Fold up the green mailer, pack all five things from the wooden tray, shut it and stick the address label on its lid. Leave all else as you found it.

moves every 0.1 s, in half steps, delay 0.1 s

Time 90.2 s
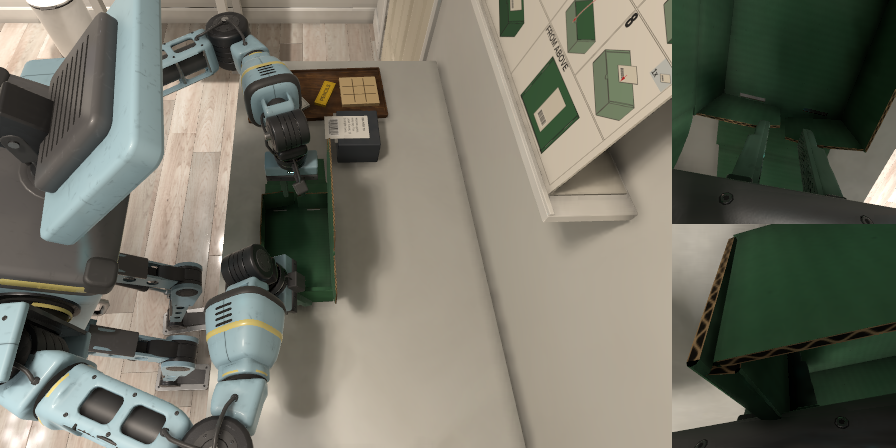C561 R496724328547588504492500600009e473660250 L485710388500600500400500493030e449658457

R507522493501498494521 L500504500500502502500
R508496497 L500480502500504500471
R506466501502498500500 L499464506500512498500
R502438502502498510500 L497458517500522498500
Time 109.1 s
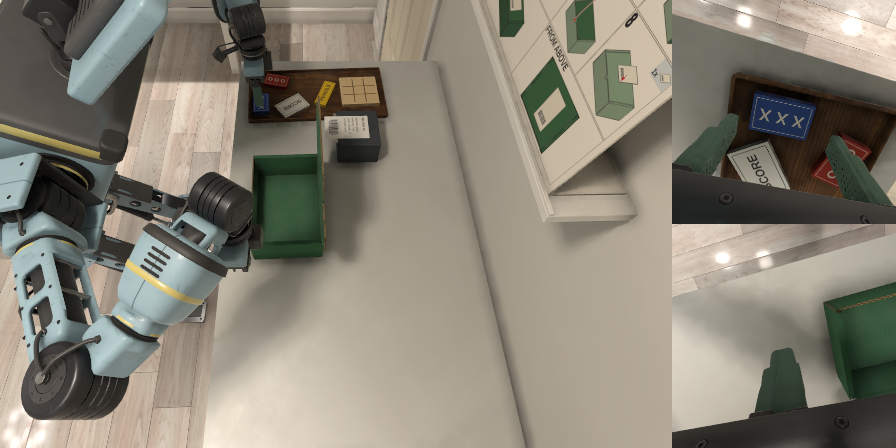C561 R467687334500600500496500600000e423652274 L455713473500600500491500600087e416655541

hold
hold
L500520500
L500538500
L498548500
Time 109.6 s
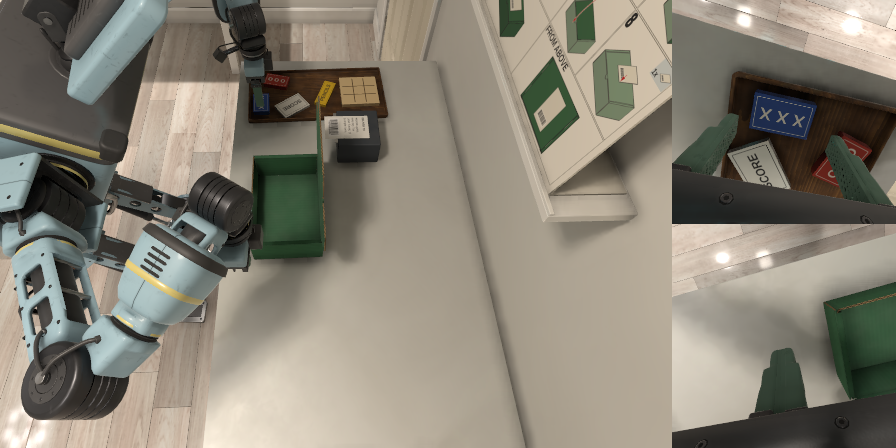C561 R467687334500600500496500600000e423652274 L455714473500600500491500600087e416655541

L498548500
L500534500
L500516500
L500506500
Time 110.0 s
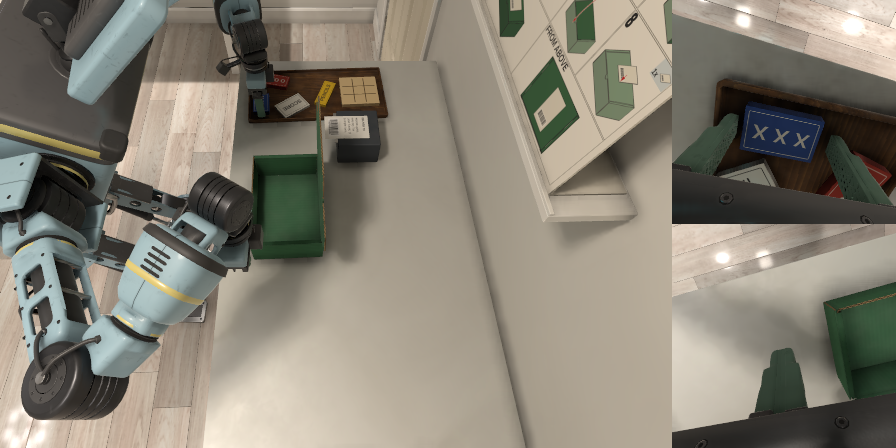C561 R467687334500600500496500600000e423652274 L455723473500600500491500600087e417660541

hold
hold
L502498500500500498475
hold
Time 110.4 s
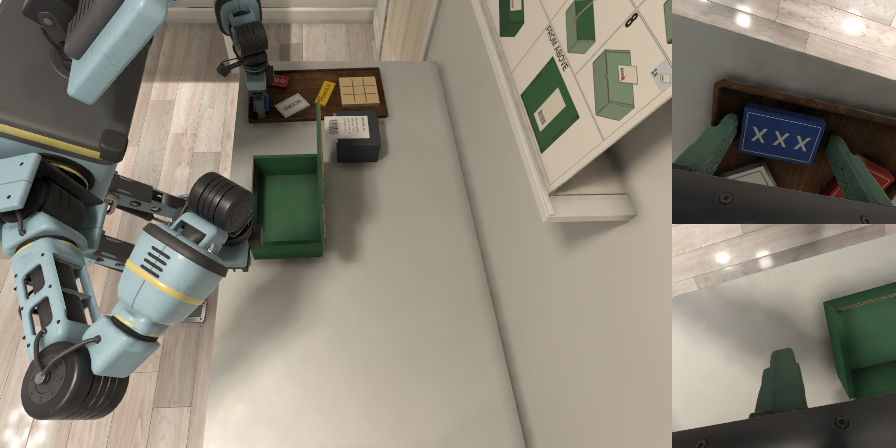C561 R467687334500600500496500600000e423652274 L455724473500600500491500600087e417660541

L500500500
hold
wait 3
L500500500500500502490
L500498500
